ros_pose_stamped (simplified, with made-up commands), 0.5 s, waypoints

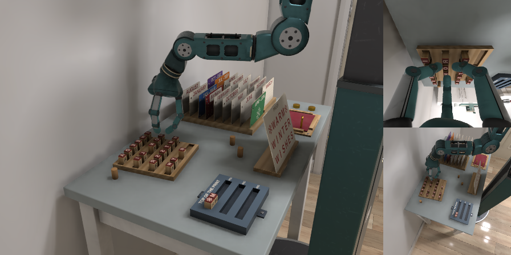R 364 211 60, -12 39 -91, -96 20 21, 24, tips 0 -20 153, 18 10 153, -18 10 153. Base. Camera -238 854 472, 55 -72 -43, -80 -60 -1
pose: {position: {x: 0.3640, y: 0.2114, z: 0.0599}, orientation: {x: -0.603, y: 0.770, z: 0.195, w: 0.072}}
gripper: {position: 0.0243}
thumb: {thumb_x: 0.0000, thumb_y: -0.0205, thumb_z: 0.1528}
index: {index_x: 0.0175, index_y: 0.0101, index_z: 0.1525}
middle: {middle_x: -0.0179, middle_y: 0.0103, middle_z: 0.1527}
base: {forward: 0.0000, left: 0.0000, turn_left: 0.000}

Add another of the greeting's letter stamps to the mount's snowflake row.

pose: {position: {x: 0.3675, y: 0.2111, z: 0.0574}, orientation: {x: -0.601, y: 0.772, z: 0.192, w: 0.079}}
gripper: {position: 0.0244}
index: {index_x: 0.0177, index_y: 0.0104, index_z: 0.1520}
middle: {middle_x: -0.0178, middle_y: 0.0103, middle_z: 0.1528}
base: {forward: 0.0001, left: 0.0000, turn_left: 0.000}
